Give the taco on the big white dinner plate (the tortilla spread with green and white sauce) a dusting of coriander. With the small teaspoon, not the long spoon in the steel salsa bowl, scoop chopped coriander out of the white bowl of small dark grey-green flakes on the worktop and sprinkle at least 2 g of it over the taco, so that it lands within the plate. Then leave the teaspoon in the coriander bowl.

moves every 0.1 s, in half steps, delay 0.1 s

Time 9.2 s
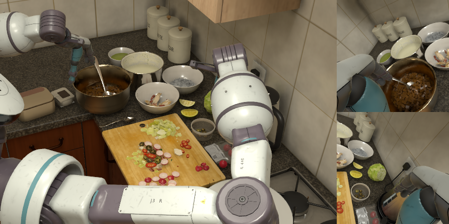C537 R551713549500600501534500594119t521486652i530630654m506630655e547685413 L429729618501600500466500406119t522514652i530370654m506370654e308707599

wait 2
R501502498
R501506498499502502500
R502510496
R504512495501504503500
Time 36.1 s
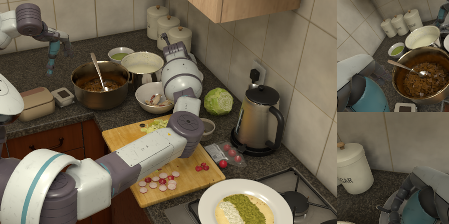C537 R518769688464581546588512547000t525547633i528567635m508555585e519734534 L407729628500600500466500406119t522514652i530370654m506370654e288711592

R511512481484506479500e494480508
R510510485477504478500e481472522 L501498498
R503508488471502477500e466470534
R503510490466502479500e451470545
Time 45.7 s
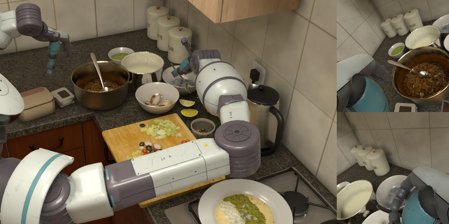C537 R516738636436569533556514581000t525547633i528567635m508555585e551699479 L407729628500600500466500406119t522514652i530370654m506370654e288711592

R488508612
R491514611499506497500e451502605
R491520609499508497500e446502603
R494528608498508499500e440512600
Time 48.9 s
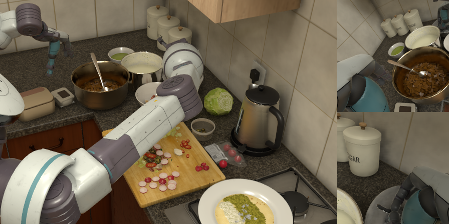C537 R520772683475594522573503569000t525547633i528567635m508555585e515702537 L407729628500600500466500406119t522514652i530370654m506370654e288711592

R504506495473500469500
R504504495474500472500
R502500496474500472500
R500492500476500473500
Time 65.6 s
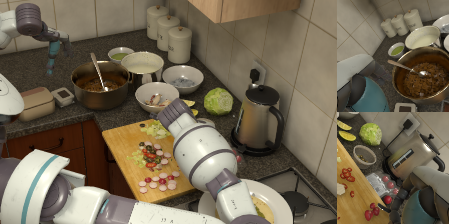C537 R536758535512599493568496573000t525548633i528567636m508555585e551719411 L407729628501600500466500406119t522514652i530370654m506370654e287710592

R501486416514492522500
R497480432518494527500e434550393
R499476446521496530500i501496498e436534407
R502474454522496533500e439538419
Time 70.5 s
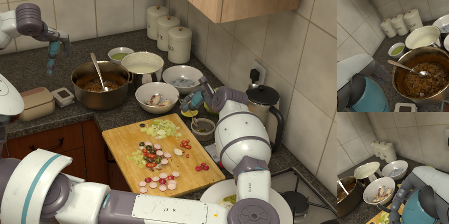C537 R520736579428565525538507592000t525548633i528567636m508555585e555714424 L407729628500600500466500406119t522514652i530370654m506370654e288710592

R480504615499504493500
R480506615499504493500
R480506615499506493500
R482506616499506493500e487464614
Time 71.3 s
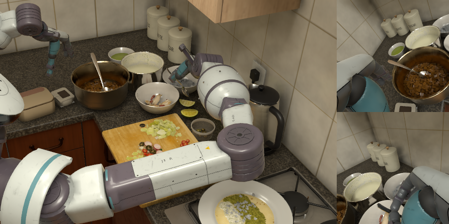C537 R512738627435572525543507590000t525548633i528567636m508555585e553697473 L407729628500600500466500406119t522514652i530370654m506370654e288710592

R488506616500506496500e459488611
R489506615e455492607
R491512616500504496500
R492516616502504496500
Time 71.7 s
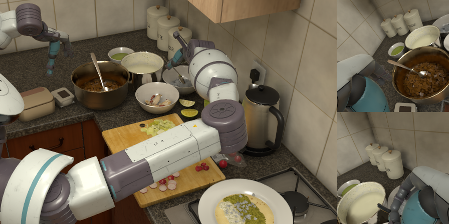C537 R509739651437574525544507589000t525548633i528567636m508555585e544695496 L407729628500600500466500406119t522514652i530370654m506370654e288710592

R494530613501506498500
R498538610501506498500e435532602
R499544606e426534602
R500544600502504496500
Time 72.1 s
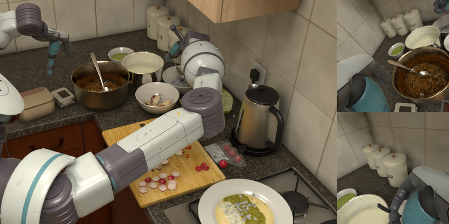C537 R508745675439575526546507589000t525548633i528567636m508555585e532701519 L407729628500600500466500406119t522514652i530370654m506370654e288710592

R500536582
R503528559
R505514531
hold
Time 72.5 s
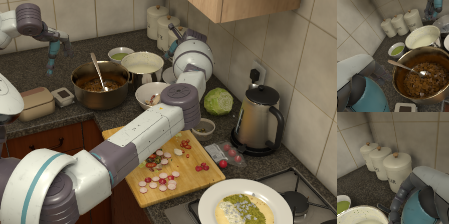C537 R508752690439575526546507588000t525548633i528567636m508555585e516710537 L407729629500600500466500406119t522514652i530370654m506370654e288710592

hold
hold
R500500500500502500500
R499502502
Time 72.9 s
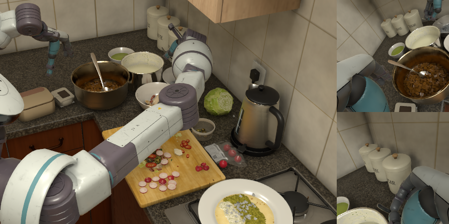C537 R508752690440575527547506588000t525548633i528567636m508555585e515710538 L407729628500600500466500406119t522514652i530370654m506370654e287710592

R504514500503500504500
R512534494509496509500
R517550493510496512500
R516550494507498512500
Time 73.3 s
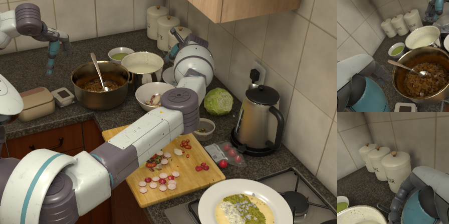C537 R509756690437572529546504589000t525548633i528567636m508555585e517714537 L407729628501600500466500406119t522514652i530370654m506370654e288710592

R509542495505500504500
R504534495499500493500e503504499
R508522493496502485500
R514510489499506484500
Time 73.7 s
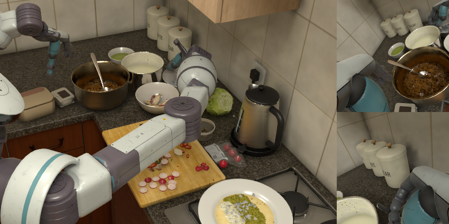C537 R511765689437572530546503589000t525548633i528566635m508555585e518721536 L407729628500600500466500406119t522514652i530370654m506370654e287710592

R520510485500508482500 L500500500
R520510487498508477500
R514514489496508471500
R508514493492506465500
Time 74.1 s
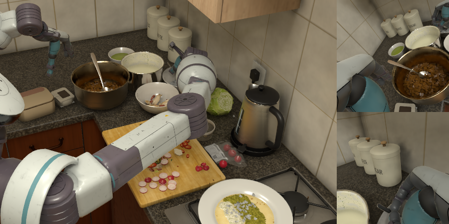C537 R516768687450580532551497586000t525548633i528566635m508555585e522715533 L407729628500600500466500406119t522514652i530370654m506370654e287710592

R510512494490504466500e480442513
R512506494488502470500e477452515
R514502494485500471500e474458516 L500500500
R511500496484500468500e468462520
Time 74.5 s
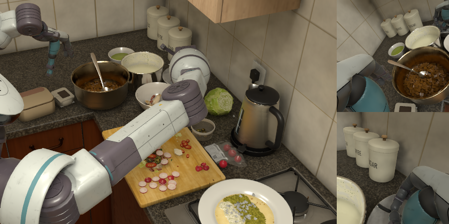C537 R519771685470591527552491585000t525548633i528566635m508555585e519704534 L407729628500600500466500406119t522514652i530370654m506370654e288710592

R506502496483500465500e469476523 Le498500499
R505504498483500463500
R504504500482500464500e466496528
R502496501480500468500
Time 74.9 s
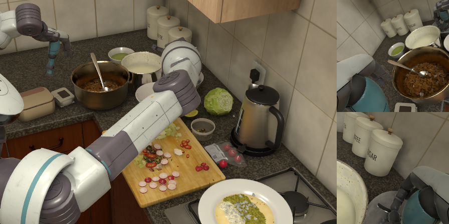C537 R521772683494598516549489587000t525548633i528566635m508555585e513698538 L407729628500600500466500406119t522514652i530370654m506370654e288710592

R499492502478500472500
R494484504478498472500
R489474504480500473500
R489466504483500476500e459500525
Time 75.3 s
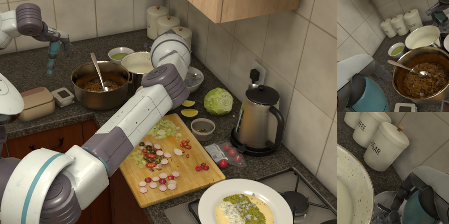C537 R522769683514599502546492588000t525548633i528566635m508555585e504697545 L407729628500600500466500406119t522514652i530370654m506370654e288710592

R496456498488502483500e480498510
R508446484496502489500e503476493
R517440466501504494500e528446469
R518464435499504497500e554448448
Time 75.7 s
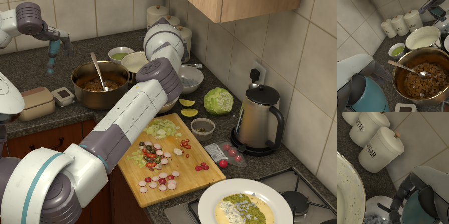C537 R523759681524597496547492588000t525548633i528566635m508555585e500694547 L407730629500600500466500406119t522514652i530370654m506370654e288710592

R515468418503504499500e579448425
R510490401502504501500e589470417
R506494396500504500500e581468410
R502494394500504500500e571470412
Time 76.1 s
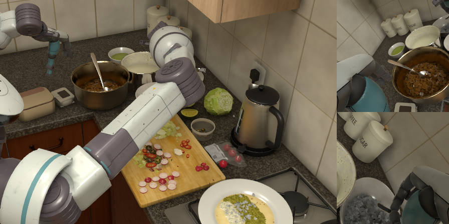C537 R525755664526597497549490586000t525548633i528566635m508555585e515685533 L407729628501600500466500406119t522514652i530370654m506370654e287710592

R502498390e574492411
R508498388497504501500e573506409 L498500499
R513498386497506501500e562496410
R513504386e559508411
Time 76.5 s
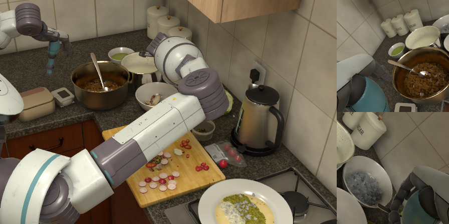C537 R527754641527596497551489585000t525548633i528566635m508555585e530682513 L407729628501600500466500406119t522514652i530370654m506370654e287710592

R511504385496504500500e560526409
R514504384496506500500e553524410
R516504385496506500500e545514408
R516506385496504500500e541522406
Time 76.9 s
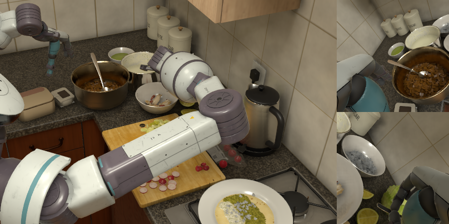C537 R529755616527596495554489583000t525548633i528566635m508555585e543685494 L407729628501600500466500406119t522514652i530370654m506370654e287710592

R516508385496504500500e541542406
R516508385496506498500e537538400
R517504386496506498500e529526399
R516508384496504500500e526542397
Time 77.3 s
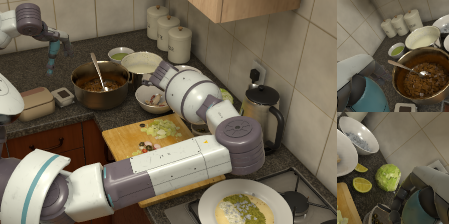C537 R533756592528596494556489582000t525548633i528566635m508555585e551691473 L407729628501600500466500406119t522514652i530370654m506370654e287710592

R516506385497504501500e523556393
R518510384497506501500
R518510384496506503500
R518512384496506505500
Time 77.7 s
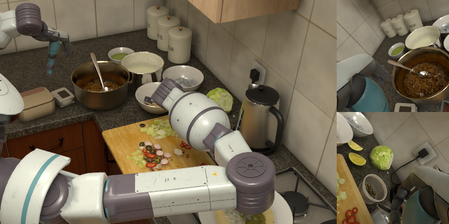C537 R536758568528596492559489580000t525548633i528566635m508555585e556701450 L407729628501600500466500406119t522514652i530370654m506370654e287710592

R517512386497506505500
R518512384497504505500
R520512385499504506500
R523510384501504507500
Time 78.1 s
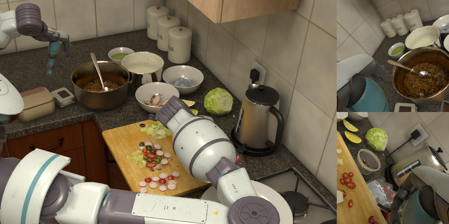C537 R539760544524597491562492578000t525548633i528566635m508555585e555713425 L407729628501600500466500406119t522514652i530370654m506370654e287710592

R526504392500504509500
R528498405502502510500
R529490418506500514500e446564392
R529482423512498521500e437566396
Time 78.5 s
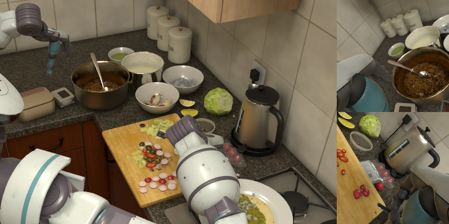C537 R544761523518598493563494577000t525548633i528566635m508555585e546726398 L407729628501600500466500406119t522514652i530370654m506370654e287710592

R529476427516496528500e434552403
R527472431518496531500e434542412
R526470437520496532500
R525470443522496533500e442526436
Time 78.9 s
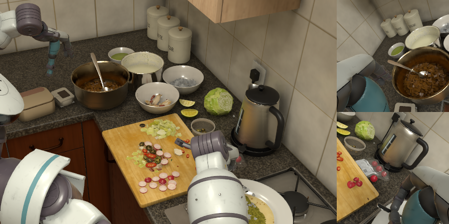C537 R549756509499600506562496578000t525548633i528566635m508555585e533737377 L407729628501600500466500406119t522514652i530370654m506370654e287710592

R526470450521494535500e452514448
R524472454521494535500e460520463
R524474460521494535500e470528479
R521478466519494534500e477526484
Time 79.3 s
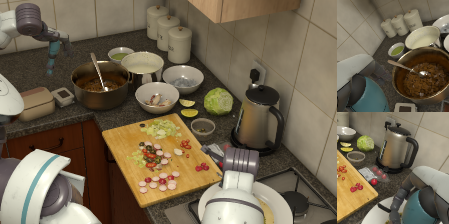C537 R553749499474594521559498580000t525548633i528566636m508555585e522743366 L407729628501600500466500406119t522514652i530370654m506370654e288710592

R519480469520492532500e478506481
R518484473520492532500e482500482
R519488474520492532500e486514491
R520490476519490534500e496518503
